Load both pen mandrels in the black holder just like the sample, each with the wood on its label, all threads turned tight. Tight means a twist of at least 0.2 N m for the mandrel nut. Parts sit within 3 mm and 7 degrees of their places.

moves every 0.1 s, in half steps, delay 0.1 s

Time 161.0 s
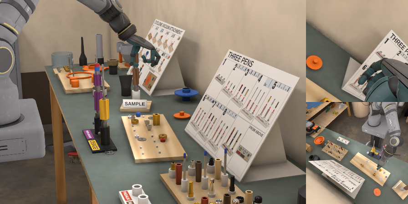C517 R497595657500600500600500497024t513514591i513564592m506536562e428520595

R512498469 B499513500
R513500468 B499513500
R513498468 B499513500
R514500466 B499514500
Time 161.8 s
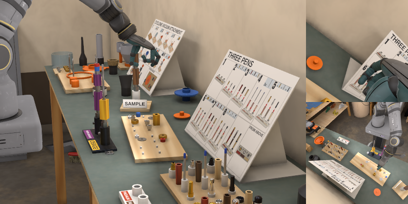C517 R497595657500600500600500497024t513514591i513564592m506536562e424516600

R514498463 B499515500
R514498463 B499516500
R515500462 B499516500
R515498462 B498517500
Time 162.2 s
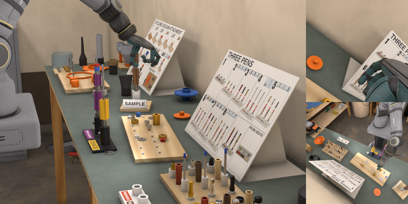C517 R497595657500600501600500497024t513514591i513564592m506536562e422514604

R515500462 B498517500
R516498460 B498517500
R516498460 B499517500
R514498459 B499517500
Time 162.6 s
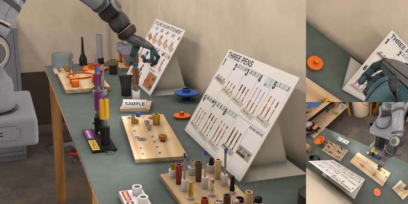C517 R497595657500600500600500497024t513514591i513564592m506536562e420513607

R516500460 B499517500
R514500459 B498517501
R516500457 B498518501
R516500457 B498518500
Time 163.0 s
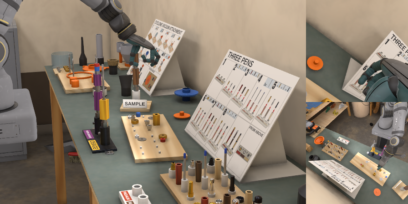C517 R497595658500600501600500497024t513514591i513564592m506536562e417512611

R517498458 B499518500
R518498457 B499518500
R517498456 B499519500
R516500457 B498519500
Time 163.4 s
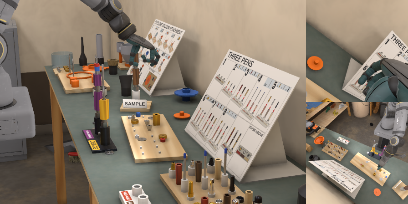C517 R497595658500600501600500497024t513514591i513564592m506536562e415511615

R516500457 B498519500
R517500456 B498519500
R517498456 B499519500
R517500456 B499519500
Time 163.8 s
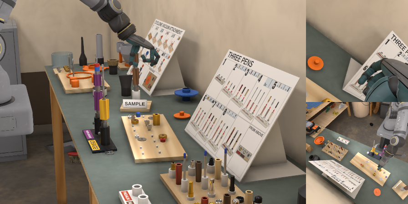C517 R497595658500600501600500497024t513514591i513564592m506536562e412510621

R518500457 B498519500
R518500457 B498519500
R517498456 B498519500
R517498456 B499519500
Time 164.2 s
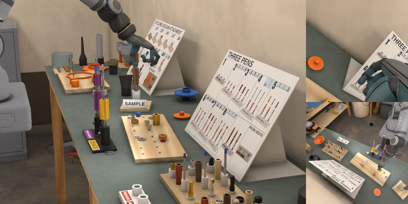C517 R497595658500600501600500497024t513514591i513564592m506536562e410509625

R517500456 B498519501
R517500456 B498519501
R517500456 B498519500
R517498456 B499519500
